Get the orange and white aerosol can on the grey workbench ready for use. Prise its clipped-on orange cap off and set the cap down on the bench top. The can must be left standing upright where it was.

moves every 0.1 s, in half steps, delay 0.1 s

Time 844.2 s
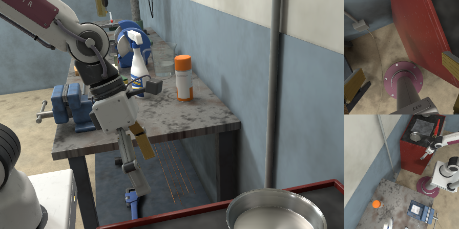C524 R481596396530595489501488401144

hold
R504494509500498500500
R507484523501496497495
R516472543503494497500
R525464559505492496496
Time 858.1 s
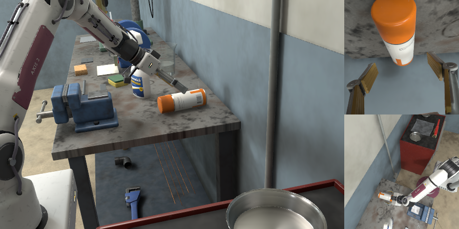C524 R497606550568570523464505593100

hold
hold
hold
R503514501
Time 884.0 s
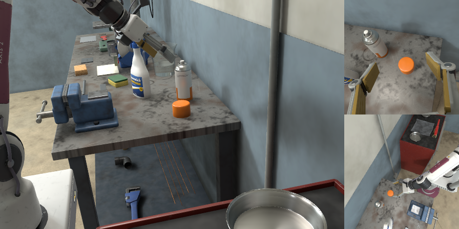C524 R485568528556572541560500420096

hold
hold
hold
hold
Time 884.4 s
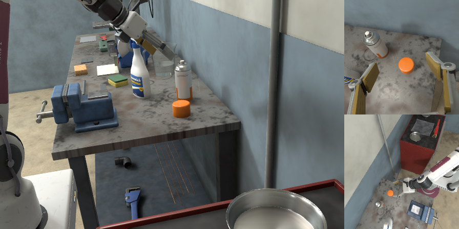C524 R485568528556572541560500420096

hold
hold
hold
hold
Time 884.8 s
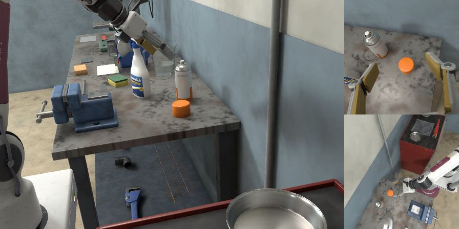C524 R485568528556572541560500420096

hold
hold
hold
hold
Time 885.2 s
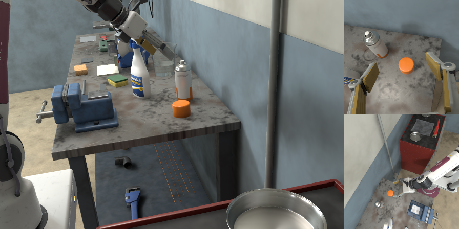C524 R485568528556572541560500420096

done
